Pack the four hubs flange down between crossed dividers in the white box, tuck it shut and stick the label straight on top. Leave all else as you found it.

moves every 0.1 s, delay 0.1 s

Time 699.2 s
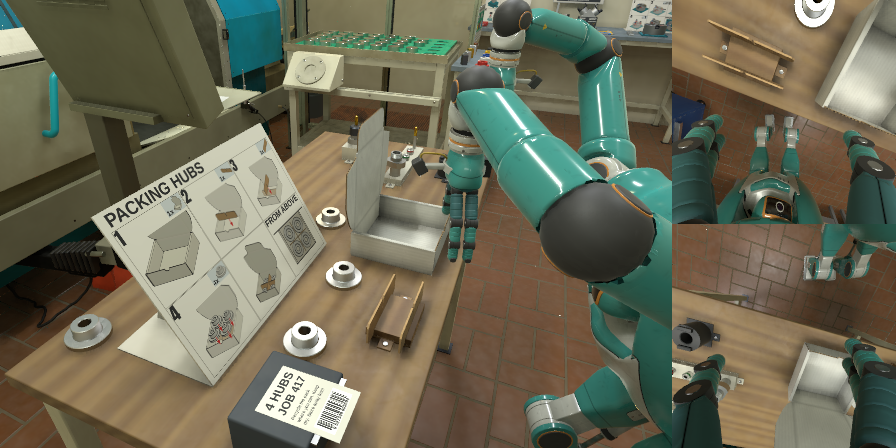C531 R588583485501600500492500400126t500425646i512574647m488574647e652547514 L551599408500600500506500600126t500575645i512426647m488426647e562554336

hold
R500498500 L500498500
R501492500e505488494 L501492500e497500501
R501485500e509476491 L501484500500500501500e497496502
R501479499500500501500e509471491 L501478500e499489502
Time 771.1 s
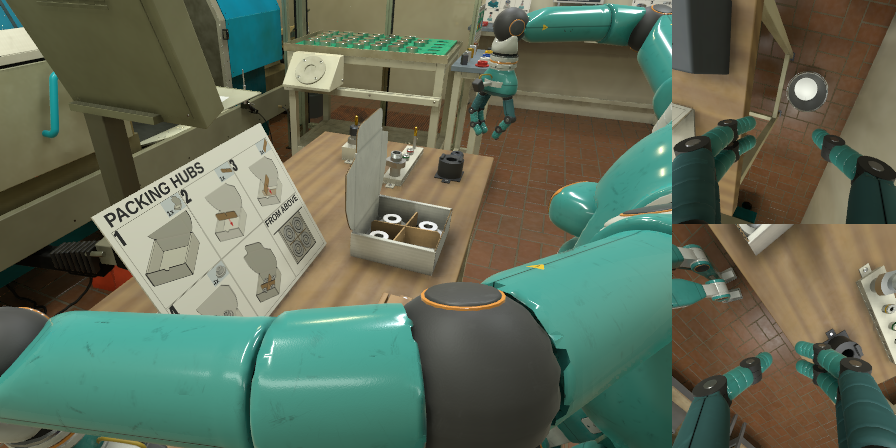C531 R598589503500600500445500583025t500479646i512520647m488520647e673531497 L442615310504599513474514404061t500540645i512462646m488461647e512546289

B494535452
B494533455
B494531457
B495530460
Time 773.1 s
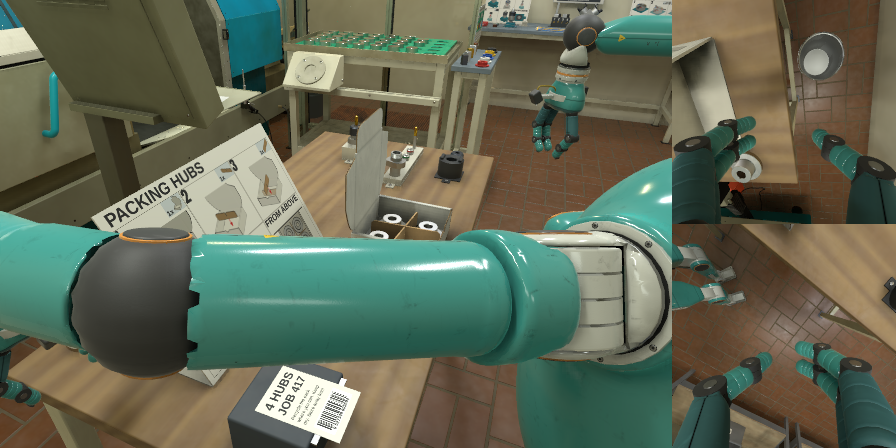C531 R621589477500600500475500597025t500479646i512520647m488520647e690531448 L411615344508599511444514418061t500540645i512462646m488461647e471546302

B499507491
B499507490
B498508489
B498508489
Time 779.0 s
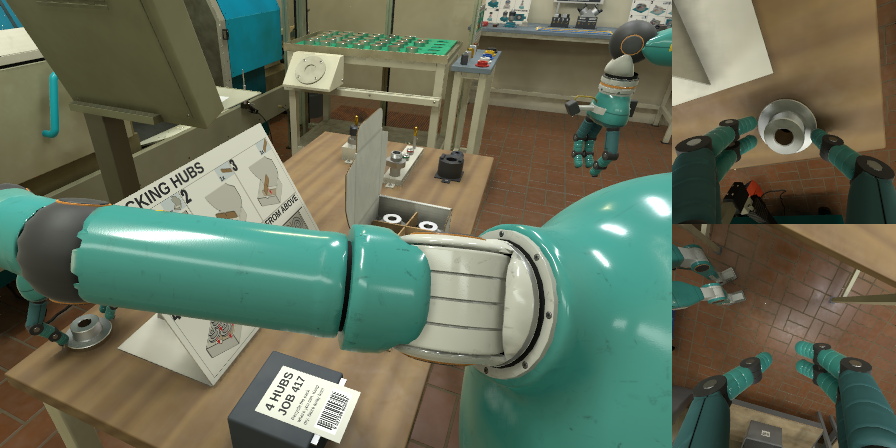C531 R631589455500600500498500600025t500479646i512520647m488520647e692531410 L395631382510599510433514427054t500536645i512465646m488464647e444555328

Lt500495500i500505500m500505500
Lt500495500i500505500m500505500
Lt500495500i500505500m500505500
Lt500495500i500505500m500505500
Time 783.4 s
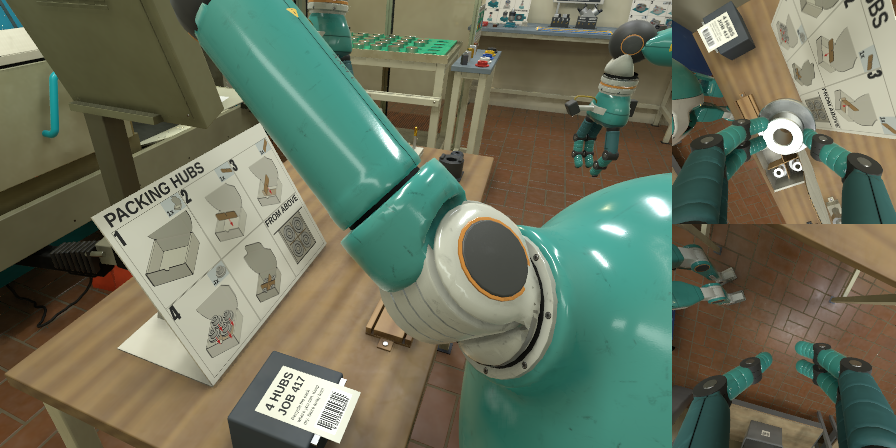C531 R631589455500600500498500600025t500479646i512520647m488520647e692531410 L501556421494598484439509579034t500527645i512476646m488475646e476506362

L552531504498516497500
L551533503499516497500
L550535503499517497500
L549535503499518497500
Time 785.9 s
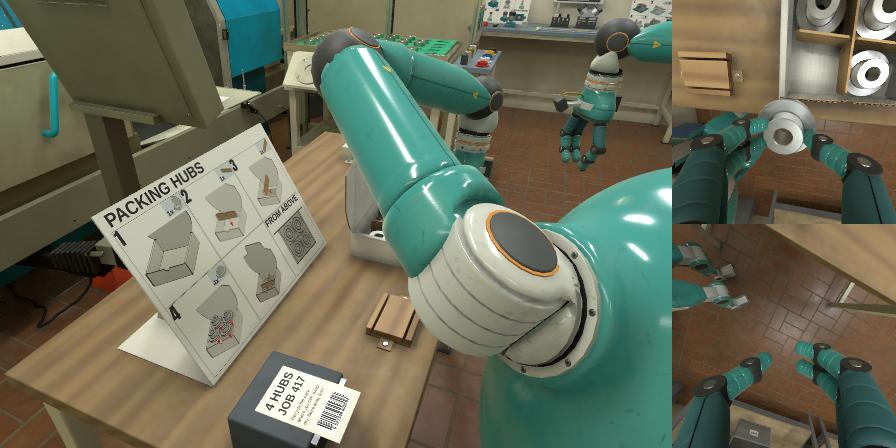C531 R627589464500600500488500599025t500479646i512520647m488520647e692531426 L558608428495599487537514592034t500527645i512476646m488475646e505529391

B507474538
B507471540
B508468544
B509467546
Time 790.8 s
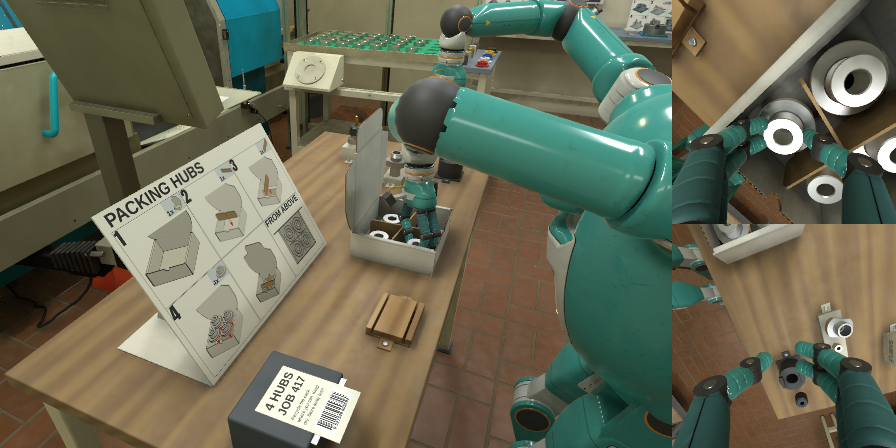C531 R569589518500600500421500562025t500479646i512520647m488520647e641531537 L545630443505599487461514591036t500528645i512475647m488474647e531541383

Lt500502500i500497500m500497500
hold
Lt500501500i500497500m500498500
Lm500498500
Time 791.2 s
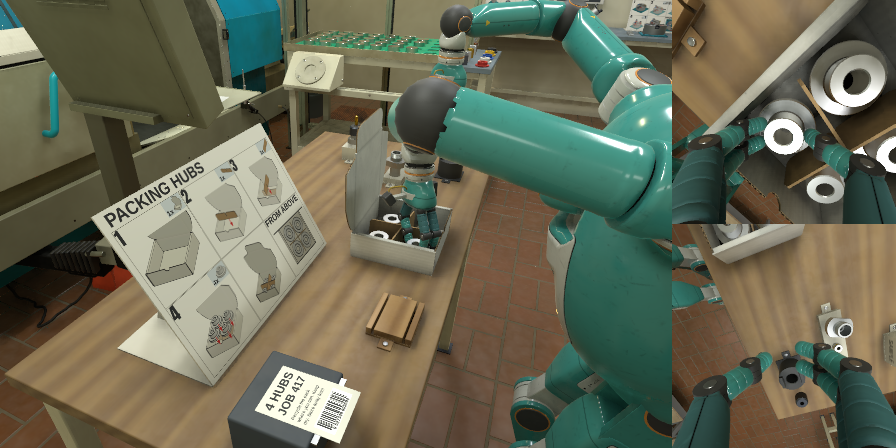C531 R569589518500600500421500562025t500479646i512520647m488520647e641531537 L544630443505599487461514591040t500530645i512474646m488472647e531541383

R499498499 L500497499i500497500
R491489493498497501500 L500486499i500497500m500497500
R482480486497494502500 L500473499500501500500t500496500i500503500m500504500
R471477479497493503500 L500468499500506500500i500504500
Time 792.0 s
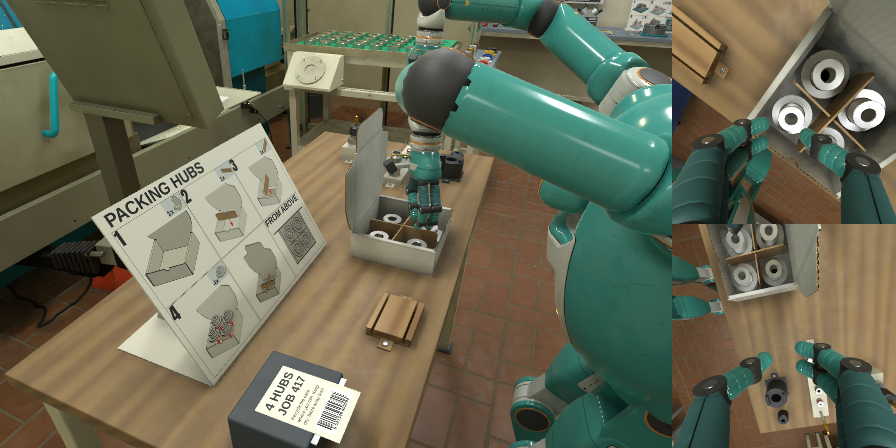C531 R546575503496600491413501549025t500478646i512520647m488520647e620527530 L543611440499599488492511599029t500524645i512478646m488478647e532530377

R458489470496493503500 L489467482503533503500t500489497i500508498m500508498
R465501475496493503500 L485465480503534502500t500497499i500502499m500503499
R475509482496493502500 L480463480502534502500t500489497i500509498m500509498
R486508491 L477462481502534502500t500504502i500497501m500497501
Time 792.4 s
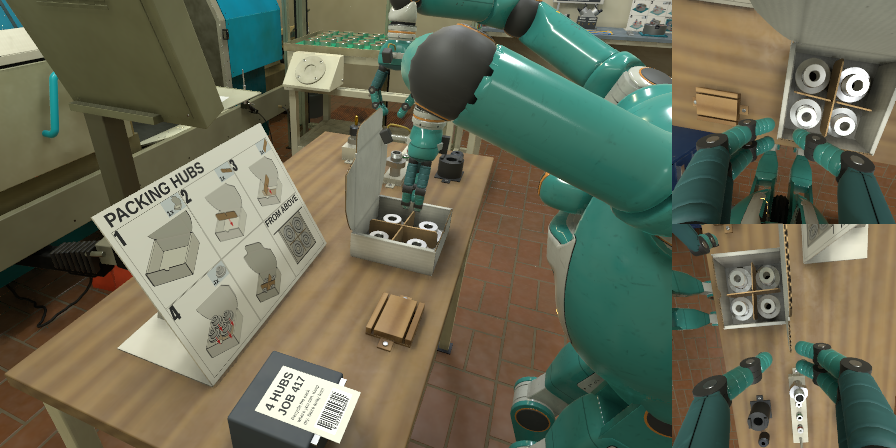C531 R531575492494599485408501539025t500478646i512520647m488520647e605528523 L536595432491599496541507591017t500517644i512483645m488483645e531523362

R496502498499499501500 L475463484503533501500t500504502
L473465487503534501500
L471468492503534501500i500498501e501499478
L471472498503534500500e500501488
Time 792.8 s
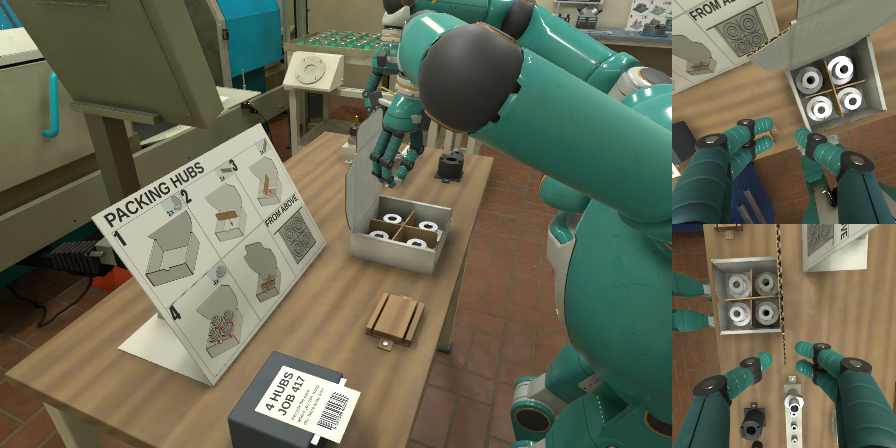C531 R530575491494598484408500538025t500478646i512520647m488520647e604528523 L524579427490599507581504559024t500521645i512480646m488480646e531522348

L472476505503534500500e498504497
L474484511502534500500e496508507
L476490515502534500500e495509515
R500500500 L481497518502534500500e495510519
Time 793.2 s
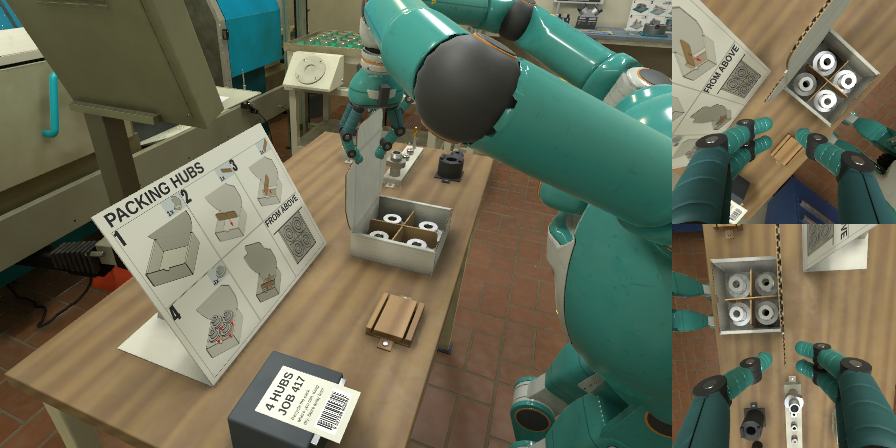C531 R530575491493598484408500538025t500478646i512520647m488520647e604528523 L512571431496599514599502511024t500521645i512480647m488480646e530525350

L486505519502533499500e495513521
L491509516502531499500
L495510510501526499500
L498508505500515500500
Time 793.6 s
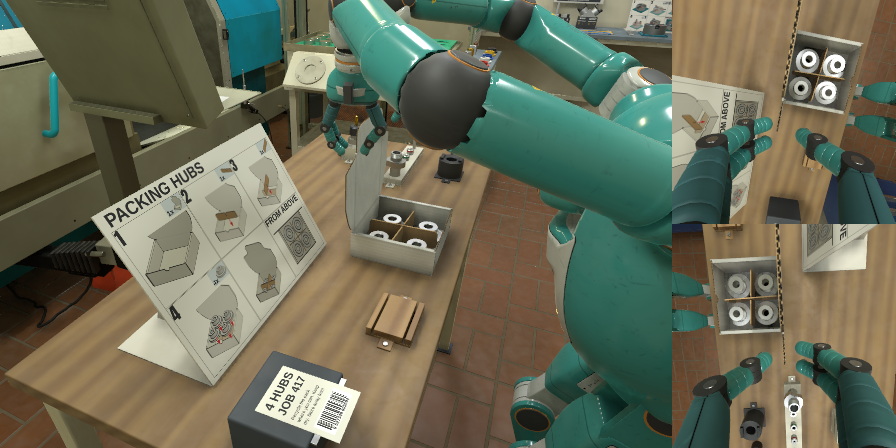C531 R530575491494598484408500538025t500478646i512520647m488520647e604528523 L508575437506599516594500466024t500521645i512480647m488480646e528531358

L499502502
L500500500
L500500499500500500500
hold
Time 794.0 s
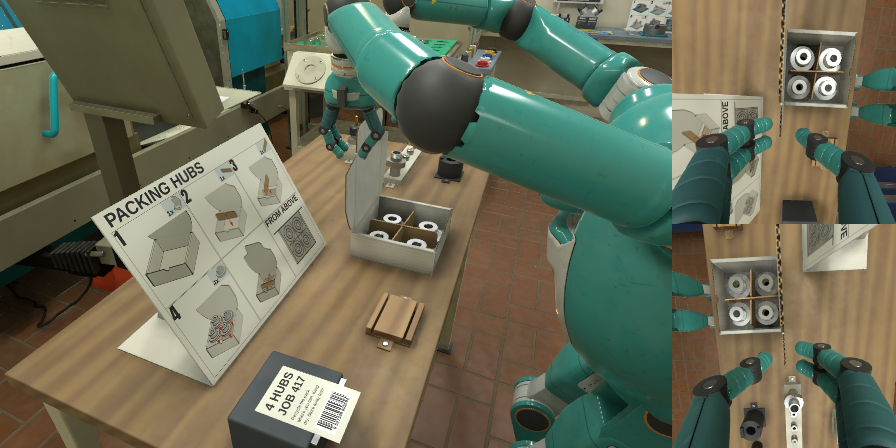C531 R530575491494598484408500538025t500478646i512520647m488520647e604528523 L508575438506599516592500462024t500521645i512480647m488480646e528531359

hold
hold
R513493499502500507500t500505500i500495500m500495500
R526490495504500512500
R532502484505501509500t500505500i500495500m500495500
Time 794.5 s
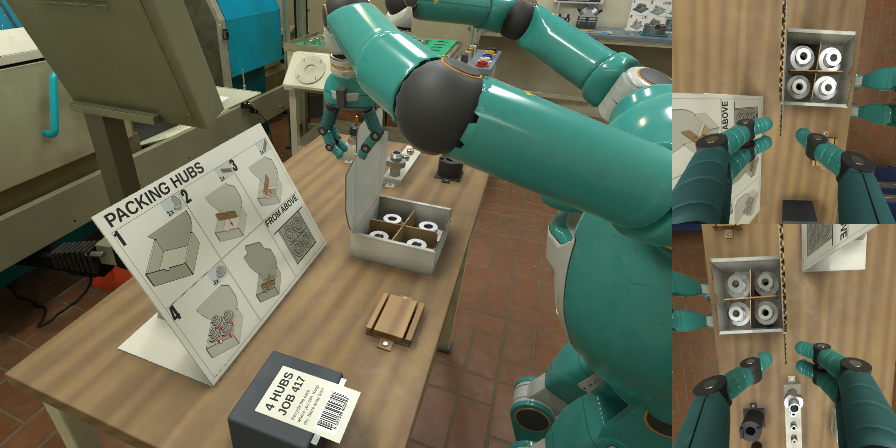C531 R533574491487598486408493538021t500481646i512518647m488519647e613526527 L507575438507599516592500462024t500521645i512480647m488480646e528531359

R531522471504501502500t500505500i500495500m500495500
R526537465503500498500t500505500i500495500m500495500e501501501
R521544466503500496500t500505500i500495500m500495500
R518547468503500495500t500505500i500495500m500495500
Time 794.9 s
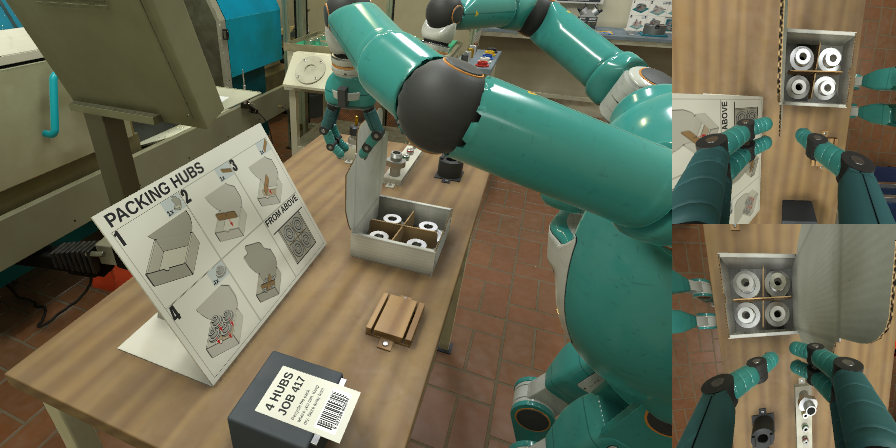C531 R546585478483598492408487538009t500487646i512512647m488513647e614527528 L508575438506599516592500462024t500521645i512480647m488480646e528531359

R515550470503500495500t500505500i500495500m500495500
R511552472503500494500t500505500i500494500m500495500e469515487
R509553475503501492500t500501500i500499500m500499500e467518485
R505546483503501493500t500508496i500494497m500494497e472518486
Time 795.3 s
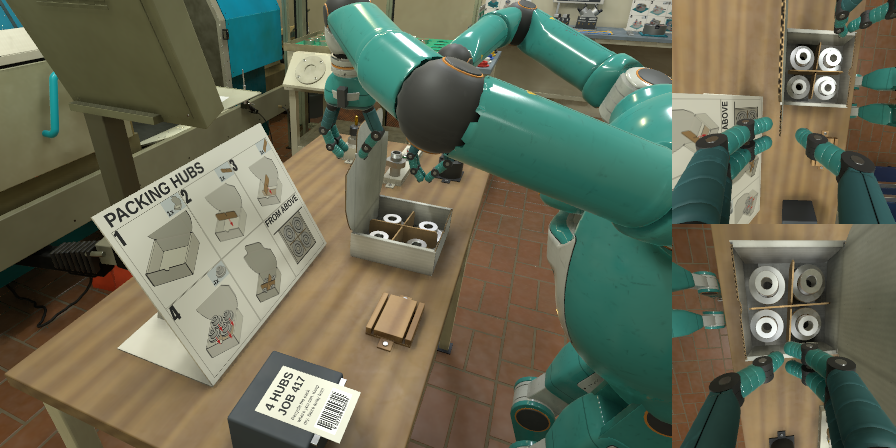C531 R552607466492600498408494538000t500493646i512507647m488507647e601534523 L508575438506599516592500462024t500521645i512480647m488480646e528531359

R502537491502500494500t500517491i500486493m500486493e480517490
R501530497t500525484i500480489m500480489e487515494
R500526500t500521487i500482491m500482491
R500515500t500514492i500488494m500488494
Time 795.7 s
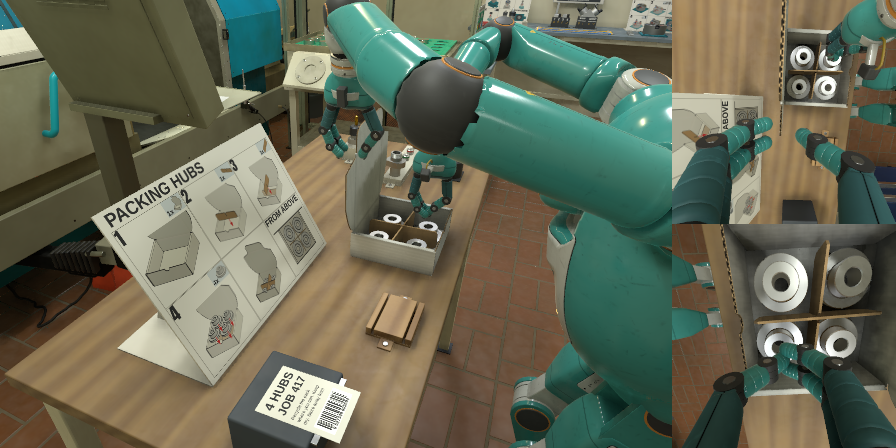C531 R554623462500600500408500538000t500499642i512502645m488502644e594541520 L508575438506599516592500462024t500521645i512480647m488480646e527531359

R500504500t500507496i500494497m500494497
Rt500501500i500499500m500499500
Rt500497501i500502501m500503501
Rt500497501i500502501
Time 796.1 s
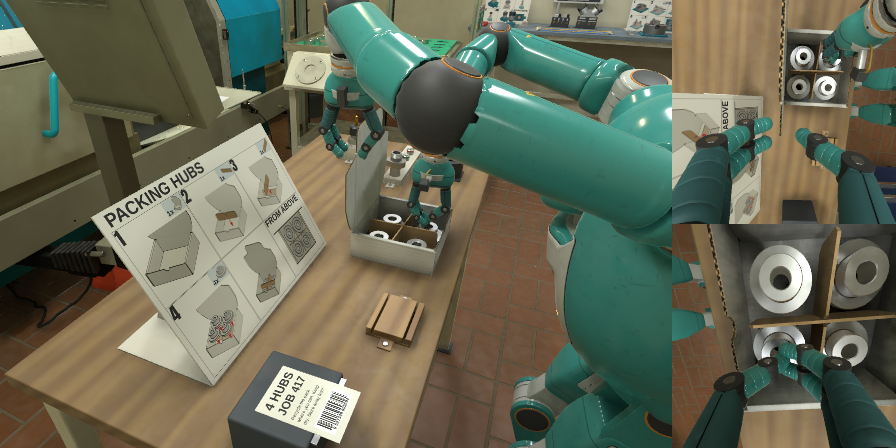C531 R554626462500600500408500538000t500496644i512504646m488504646e594542520 L508575438506599516592500462024t500521645i512480647m488480646e527531359

Rt500498500
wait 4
R500501500m500499500
R500502500
R500502500t500501500i500499500
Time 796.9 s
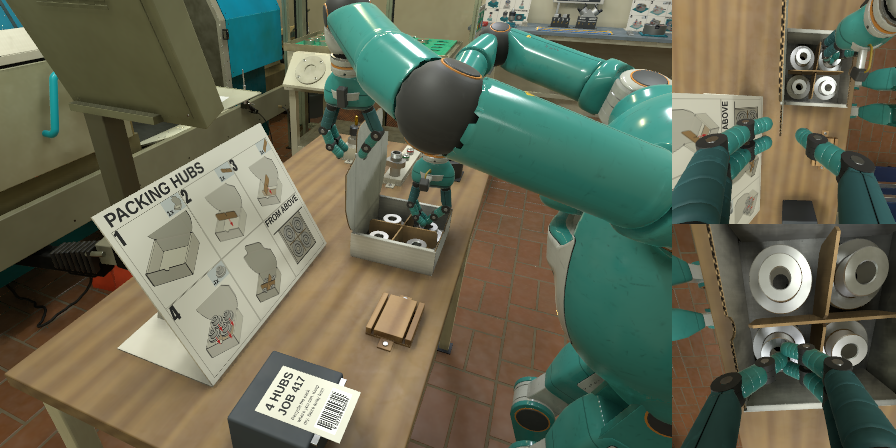C531 R554626462499600500408499538000t500495644i512504646m488505646e594542520 L508575438506599516592500462024t500521645i512480647m488480646e527531359

R500502500
R500502500
R500502500m500499500
R500503500
Rt500501500
R499502501
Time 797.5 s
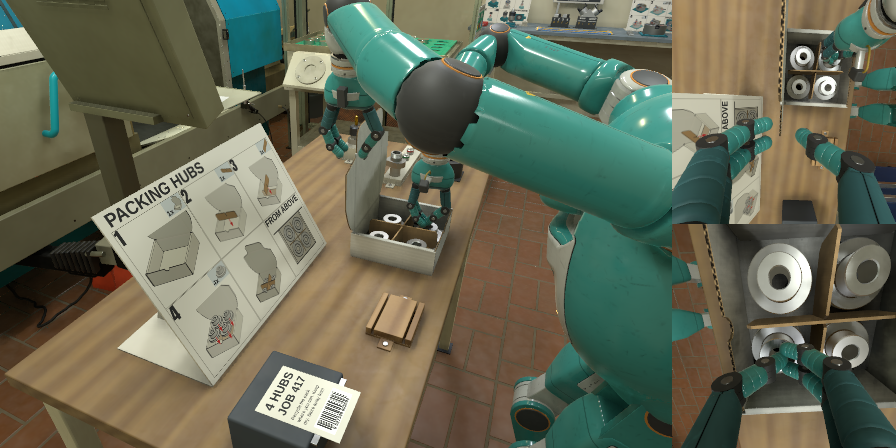C531 R554627462499600500408499538000t500495644i512503646m488504646e594542520 L508575438506599516592500462024t500521645i512480647m488480646e527531359

R497502501
R496502501
R497501501
hold
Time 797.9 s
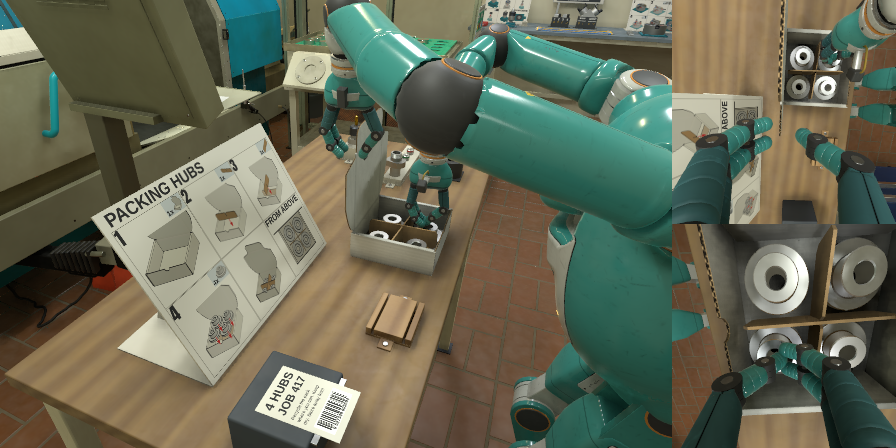C531 R552627462500600500408500538000t500495644i512503646m488503645e594542520 L508575438506599516592500462024t500521645i512480647m488480646e527531359

R499502501
hold
hold
R499493501
R498486501501500501500t500499500i500502501m500502501
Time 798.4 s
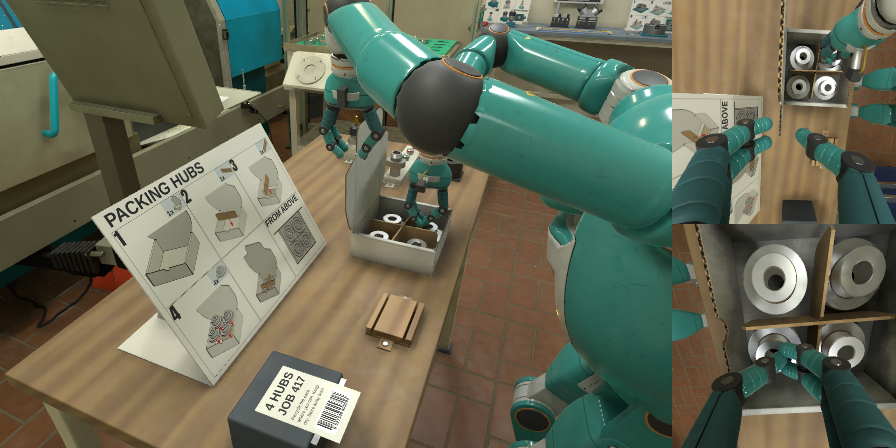C531 R552626463500600500408500538000t500495644i512504646m488504646e594542520 L508575438506599516592500462024t500521645i512480647m488480646e527531359

R497488502501500502500t500490501i500510501m500509501
R496494502501500503500t500479501i500520500m500516500
R494498503502500504500t500472501i500525500m500529500
R493499503502500504500t500477500i500524500
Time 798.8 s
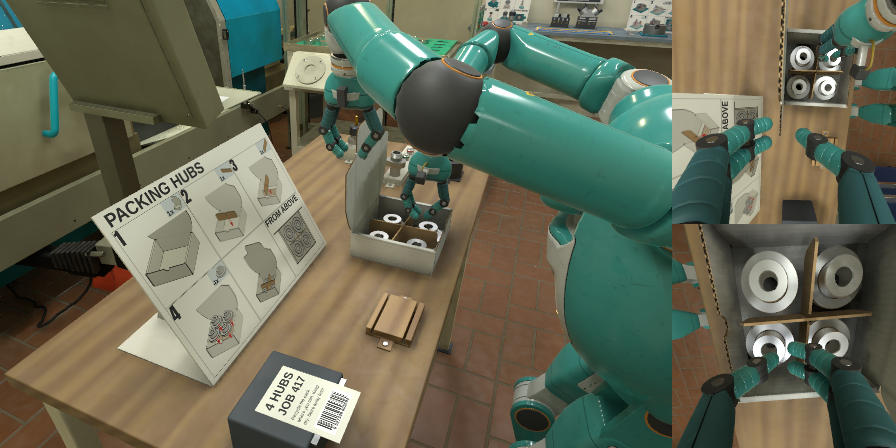C531 R550622464495600502408494538026t500477646i512520647m488519646e595540520 L508575438506599516592500462024t500521645i512480647m488480646e527531359

R494500503501500503500t500487500
R494499503502500504500i500508500m500507500
R494499503502500504500
R494500503501500503500
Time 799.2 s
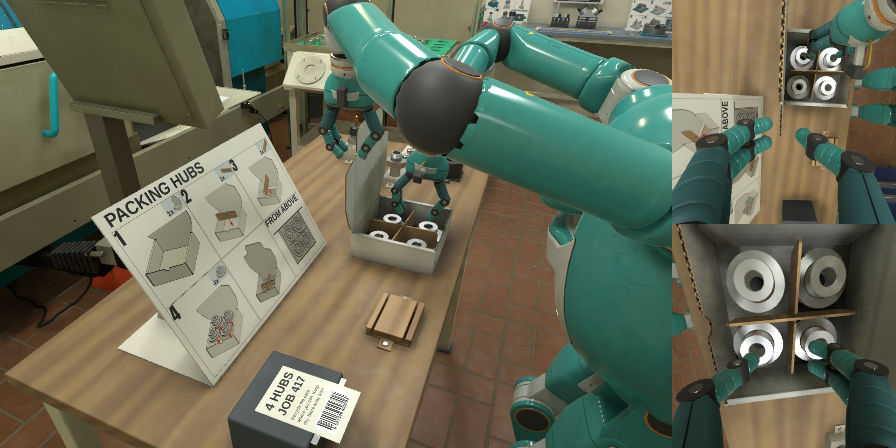C531 R547622465489599505408488538054t500464646i512535647m488535647e595539520 L508575438506599516592500462024t500521645i512480647m488480646e527531359

R496500502501500502500
hold
hold
hold
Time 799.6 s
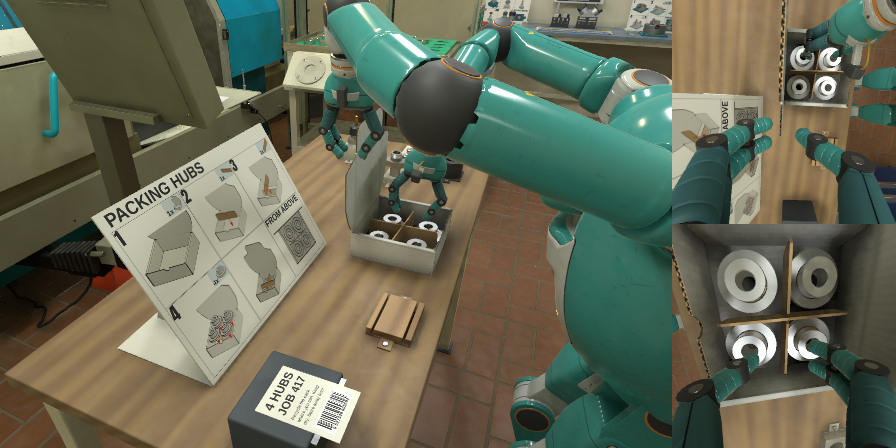C531 R546622465487599506408486538054t500464646i512535647m488535647e595539520 L508575438506599516592500462024t500521645i512480647m488480646e527531359

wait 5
R500507500
R501514499
R501513499
R500509500
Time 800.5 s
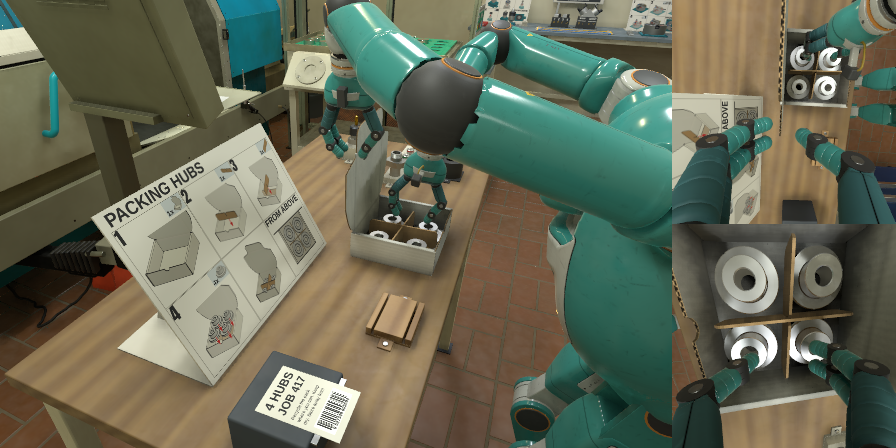C531 R546625465488599506408486538054t500464646i512535647m488535647e594542520 L508575438506599516592500462024t500521645i512480647m488480646e527531359

R499505501
R497502502
R496500502500501501500
R496500501
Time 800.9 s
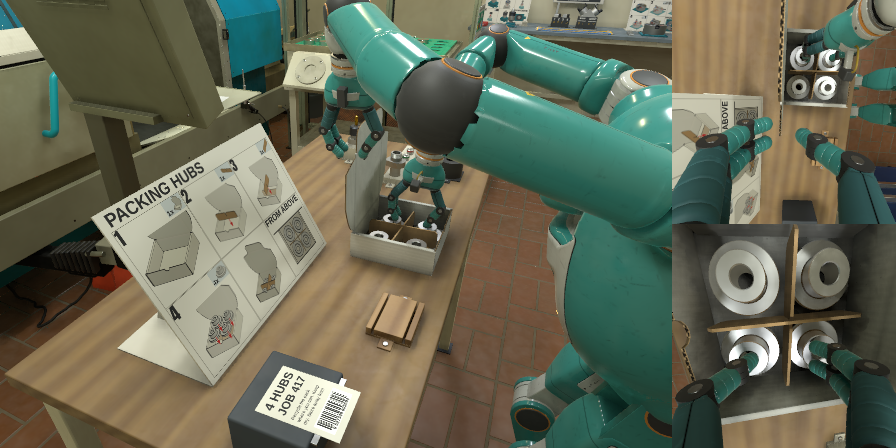C531 R546627466487599506408486538055t500463646i512535647m488535647e593543520 L508575438506599516592500462024t500521645i512480647m488480646e527531359

R498500501500500500500
hold
hold
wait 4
R501489499e502491499
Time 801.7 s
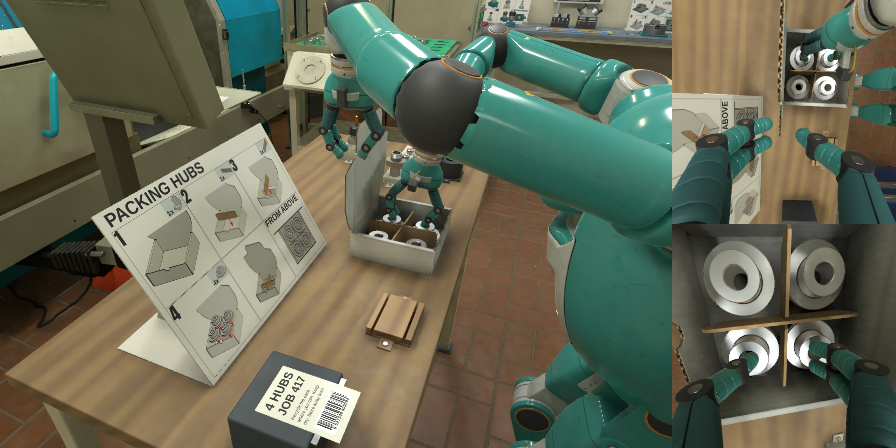C531 R545627466487599506409486538055t500463646i512535647m488535647e593543520 L508575438506599516592500462024t500521645i512480647m488480646e527531359

R502477499i500496500m500496500e506484500
R504467501i500488500m500488500e510480502
R505459505501500499500i500488500m500488500
R506453515502500498500t500501500i500493500m500493500
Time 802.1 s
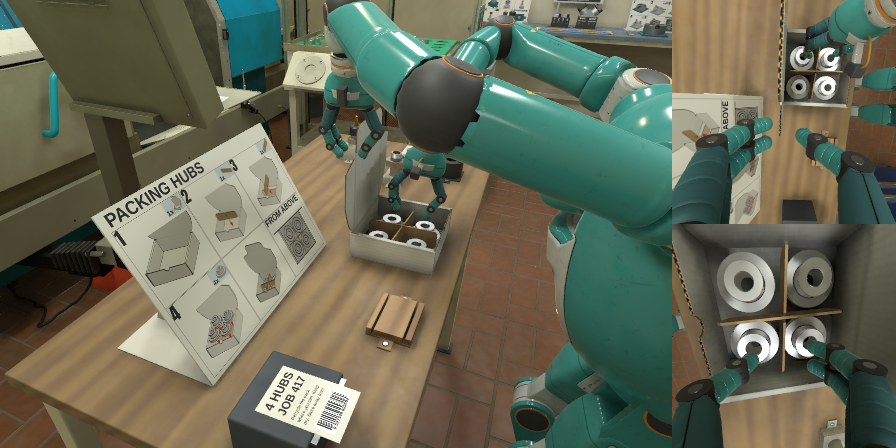C531 R546616466487599506409486538048t500463646i512529647m488529647e597534520 L508575438506599516592500462024t500521645i512480647m488480646e528531359

R506448525t500511499i500497499m500497499
R506448532500499498500t500503500i500497500m500497500
R503450535t500510500i500496500m500496500e530482511
R498452536498500498500t500505499i500496499m500496499e526485508
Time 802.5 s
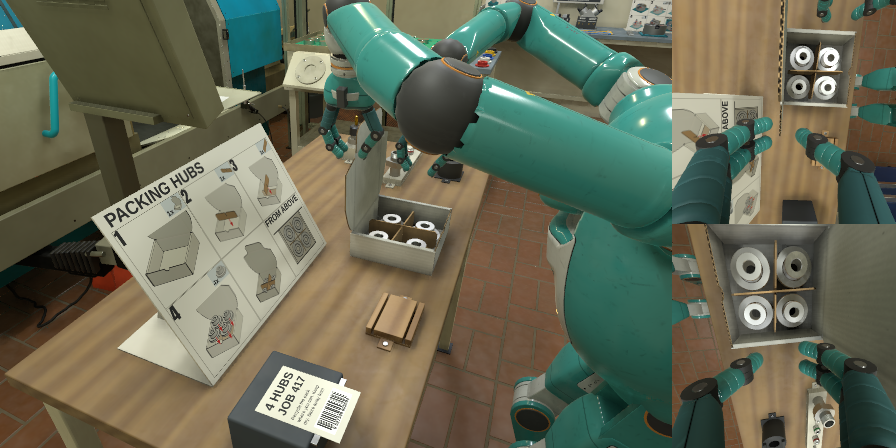C531 R549593478489599507408487537037t500469645i512523646m488523646e610525525 L508575438506599516592500462024t500521645i512480647m488480646e528531359

R490454536497500498500t500518495i500488496m500488496
R475460530494500498500t500505500i500499500m500499500
R463472521490500498500i500502501
R461492507487499498500t500504499i500497500m500497500
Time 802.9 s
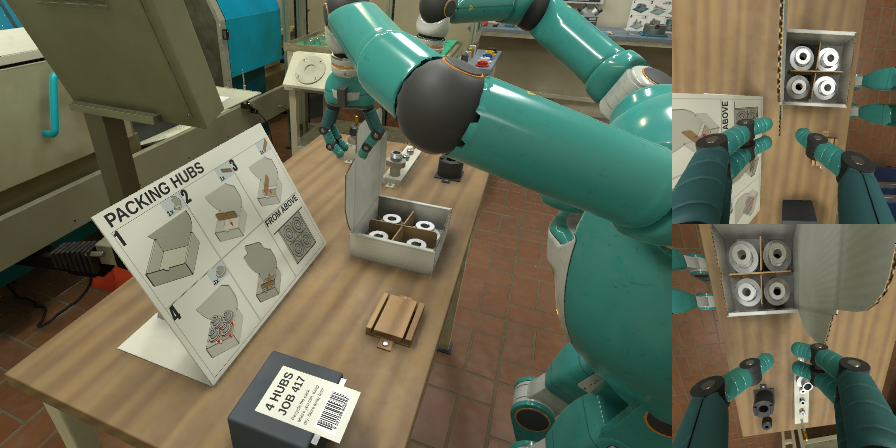C531 R541574492492600499408493538019t500481644i512516645m488516645e611524525 L508575438506599516592500462024t500521645i512480647m488480646e528531359

R467507497487499499500t500499501i500503501m500503501
R482509496492500500500
R495503498
hold
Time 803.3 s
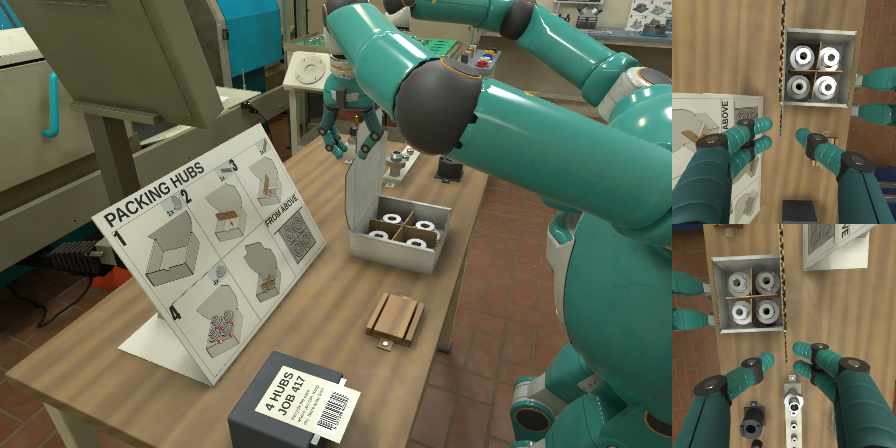C531 R530575491494598483408501538023t500480645i512519646m488519646e605528523 L508575438506599516592500462024t500521645i512480647m488480646e528531359

hold
hold
hold
hold
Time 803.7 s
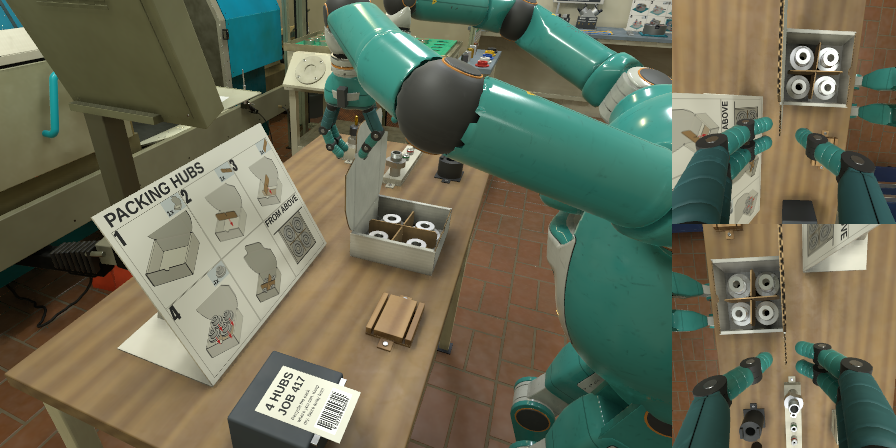C531 R530575491493598484408500538025t500479645i512520646m488520646e605528523 L508575438506599516592500462024t500521645i512480647m488480646e528531359

hold
R499509502500501499500 L499509502
R498518504500502499500 L497519504500499500500
R499522504500502500500 L497522504
